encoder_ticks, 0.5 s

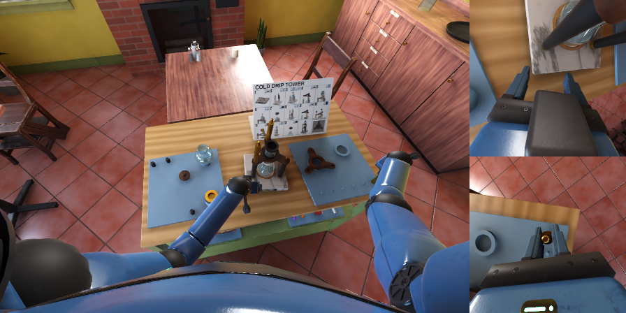R joints 39 39 37 -12 -48 -156, 575 -656 102, 28 -42 -87, -83 -55 0, 21. L joints -33 4 84 -1 -59 27, 491 -53 70, 42 -26 -87, -16 -96 22, 69. Torso joints 784. Base. Head 3 57. Camera 100 3 917, 54 3 -84, 5 -100 0
2488,2487,2474,1911,1504,268,21,1668,2095,3009,2040,1378,2359,69,784,0,0,2048,2081,2697

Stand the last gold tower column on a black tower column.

2444,2367,2803,1927,1294,242,0,1668,2095,3008,2041,1379,2358,69,784,0,0,2048,2080,2697
